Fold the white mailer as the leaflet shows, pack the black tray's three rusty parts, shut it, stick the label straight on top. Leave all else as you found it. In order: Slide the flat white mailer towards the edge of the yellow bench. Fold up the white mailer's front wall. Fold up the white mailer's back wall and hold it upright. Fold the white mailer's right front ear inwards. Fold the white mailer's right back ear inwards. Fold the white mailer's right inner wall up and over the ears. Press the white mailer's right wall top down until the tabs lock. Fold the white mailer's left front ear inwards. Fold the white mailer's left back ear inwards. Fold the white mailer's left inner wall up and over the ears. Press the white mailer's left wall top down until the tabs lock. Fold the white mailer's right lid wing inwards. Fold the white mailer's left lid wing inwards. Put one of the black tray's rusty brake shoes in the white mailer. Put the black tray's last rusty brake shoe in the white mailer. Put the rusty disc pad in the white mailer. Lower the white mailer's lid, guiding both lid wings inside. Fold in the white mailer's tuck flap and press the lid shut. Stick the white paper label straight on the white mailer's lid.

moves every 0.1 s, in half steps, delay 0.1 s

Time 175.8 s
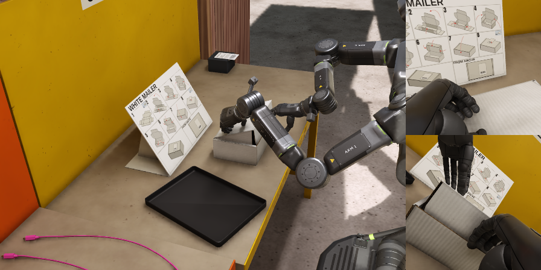C532 R557732630464592515415461536047t515515624i521579626m504576625r487579622l473581609e616681689 L520719624528581550592491462027t516474624i521433626m504433625r488432622l472430609e573715535

R502498501m500506501 L510500502t496500500
R510494498 L547492508
R520490494500498500500 L580486513
R532484488m500505501e498492499 L572494511t498503501
R538480489499498497500m500501500e499488502 L537510506t499503501
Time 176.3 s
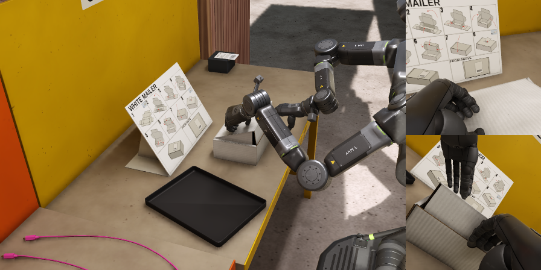C532 R558731629464592515415461535050t515515624i521579626m504581625r487579622l473581609e616681689 L527718625528582551592491462024t513472624i521433626m504433625r488431622l472430609e575717534

R540476509497496497500m500497500e513484524 L510522502t501501500r500502500
R537472535495494496500e534478551 L504526502t502499500
R537468550494492495500m500497500 L501524503t502499500
R537466550493490497500 L501520503r499500500
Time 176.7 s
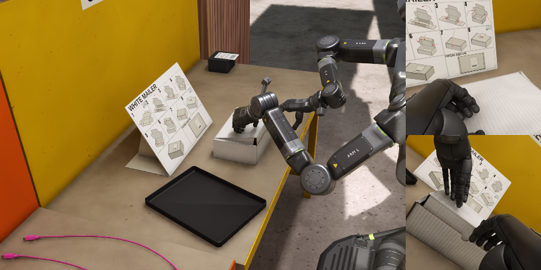C532 R566727631465593513413463534049t515515624i521579626m504580626r487579622l473581609e618678693 L532722625528582550592491462027t513474625i521433626m504433625r488433622l472430609e577719533

R537468550493490497500 L504522502t501500500
R537468550495490497500 L502520501r499498501
R535466549495492497500e568466558 L502518501
R534470546495492496500 L503518499r500497501
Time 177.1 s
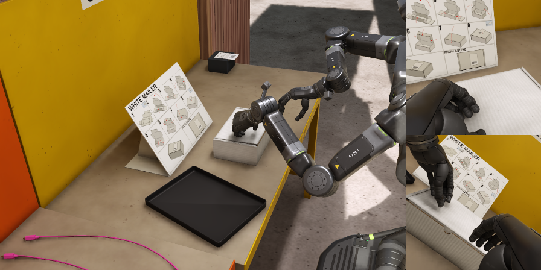C532 R572720641467594506410467529048t515515624i521579626m504578626r487579622l473581609e631673707 L532726626528582550592492462026t515474625i521433626m504433625r487435621l472430609e579721533

R522480530 L503512499r500496501
R510490511498498499500 Lr499495501
Lr499494502
hold
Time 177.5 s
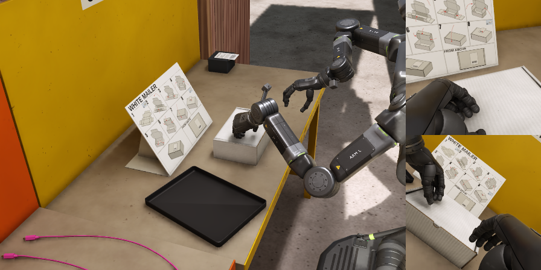C532 R577716647468595502409469527048t515515624i521579626m504578626r487579622l473581609e640669714 L532727626527582550592492462026t515474625i521433626m504433625r488435620l473430609e579722532

Lr499494502l500501500
Lr498493503
R500500500 Lr498492503
R497500501
Lr498491503
R497500501
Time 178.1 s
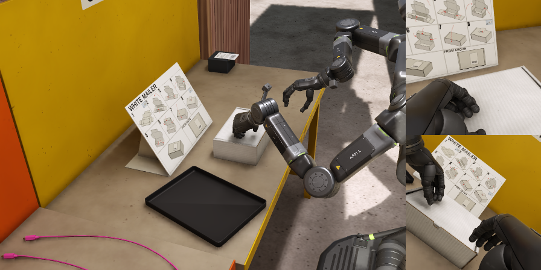C532 R577717647468595502409469527048t515515624i521579626m504578626r487579622l473581609e640669714 L532727626527582550592493462026t515474625i521433626m504433625r488434621l473431609e579722532

R500500500 Lr498491503
Lr498490503
hold
R487496523501500503500t500506500i500493500m500494500r500494500l500494500 L501494498r498489503
R466492564504504506500t500511500i500489500m500489500r500489500 L501466494498502499500
R450488600507506510500t501510499i500494499m500497499r500493500l500494500 L498444475493508510500r498490503
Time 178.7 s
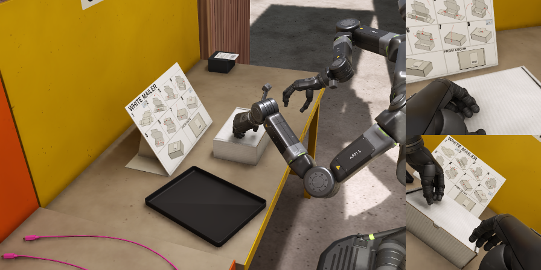C532 R576717648468595502409468527045t515516625i521577626m504577626r487577622l473579609e642669715 L532727625528582550592492462026t515474625i521433626m504433625r487433621l473431609e579721532

R446484612508506512500t500501500i500497500m500498500r500499500l500498500e564490527 L497434444488518525500r501502500
R448484613509508515500t500502500i500498500m500497500r500498500l500495500e559490525 L497438415482526538500r502507498
R447484610509508515500t501512497i500492498m500495499l500496500e549494518 L499442401479530541500r501507498
R446486607508506512500t500501500i500498500m500498500l500498500e540498514 L499448401479532541500r500504499
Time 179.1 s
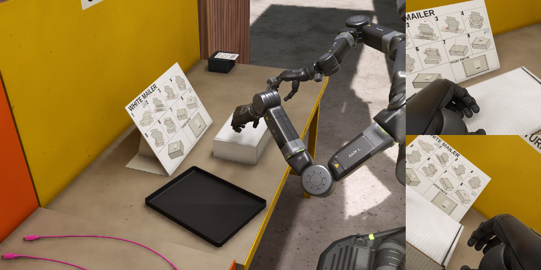C532 R565714670461592508413460529031t515524624i521569626m504570626r487570622l473573609e654668720 L531716616520589541588502453026t515474625i521433626m504433625r487428623l473431609e575715525

R445486609508506512500t500506499i500496499m500498499l500499500e529500509 L499450403479532541500
R446486614508508512500t501515496i500492498m500495499e518504504 L497462424482524534500
R445486611509508515500t500497501i500502500m500500501e512504503 L500478461490512517500
R446486612509508515500m500502501
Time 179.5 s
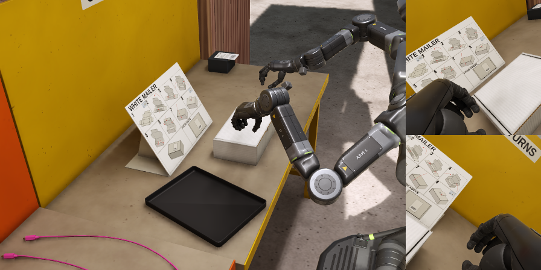C532 R554712692454588515418452531014t516535622i521562624m504566624r487568622l473570609e660667722 L529707596500597525574517435026t515474625i521433626m504433625r487432622l473431609e576708509

R446490612508506512500
R457488588506506511500i500502501 L500498500500500500500
R478492543
hold
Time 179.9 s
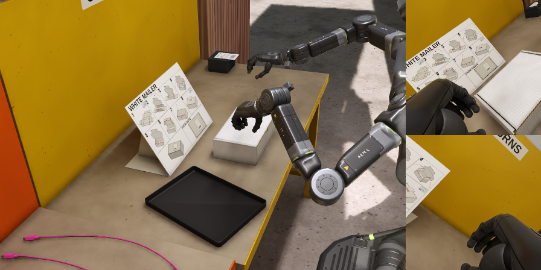C532 R543709714448583522424444532025t515527624i521567625m504568625r487568622l473570609e660669722 L529707595499597524573517434026t515474625i521433626m504433625r487432622l473431609e576707508

hold
hold
hold
hold
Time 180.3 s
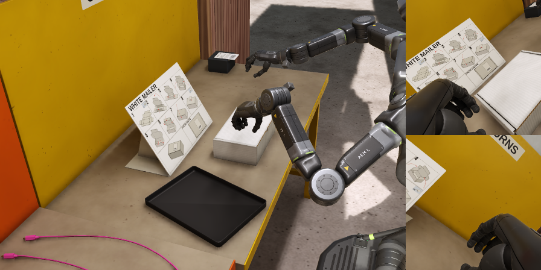C532 R542709715447582522425442532026t515526624i521567626m504568625r487568622l473570609e660669722 L529707595499597524573517434026t515474625i521433626m504433625r487432622l473431609e576707508

L500498500
L500498500
R503498497
hold
hold
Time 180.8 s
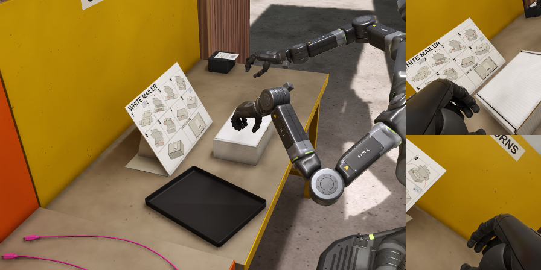C532 R542709715447582522425442532026t515526624i521567626m504568625r487568622l473570609e660669722 L529707595499597524573517434026t515474625i521433626m504433625r487432622l473431609e576707508

hold
B501498500
B503492500
B506484500
B510474500
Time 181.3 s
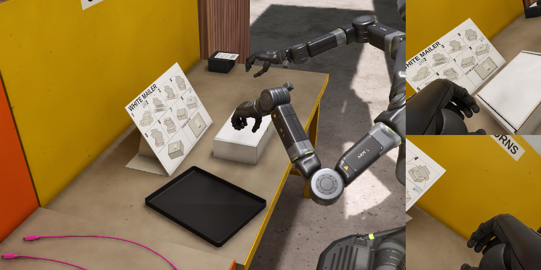C532 R542709716447582523425442532026t515526624i521567626m504568625r487568622l473570609e660669724 L529707596499597524573517434026t515474625i521433626m504433625r487432622l473431609e576707510

B513465500
B515458500
B518452500
B521446500
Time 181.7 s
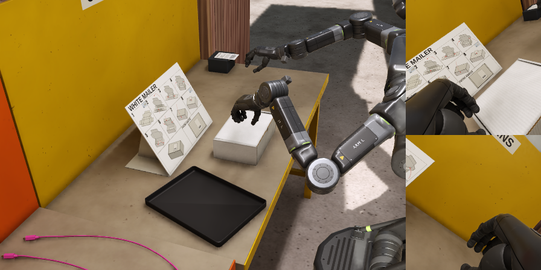C532 R543709731447582522425442532026t515526624i521567626m504568625r487568622l473570609e661669738 L530707611499597524573517434026t515474625i521433626m504433625r487432622l473431609e576707524

B522441500
B523437500
B525434500
B525433500
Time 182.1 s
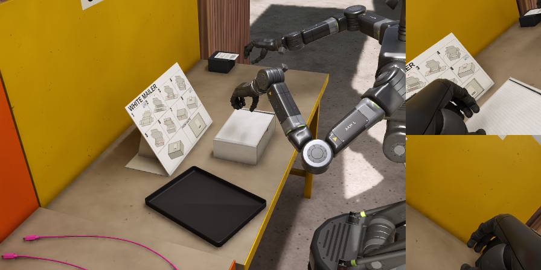C532 R544709756447582522425443532026t515526624i521567626m504568625r487568622l473570609e662669764 L530707637499597524573517434026t515474625i521433626m504433625r487432622l473431609e577707550

B525434500
B525434499
B524436499
B521441500
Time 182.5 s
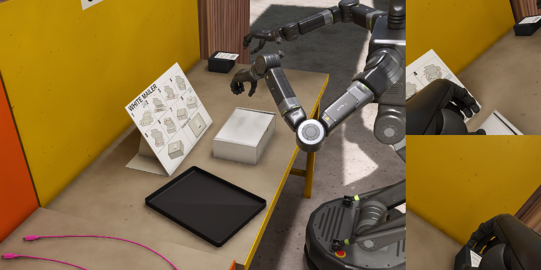C532 R545709787447582522425442532026t515526624i521567626m504568625r487568622l473570609e663669795 L532707667499597524573517434026t515474625i521433626m504433625r487432622l473431609e578707581

B520446500
B518451500
B516458500
B513466500
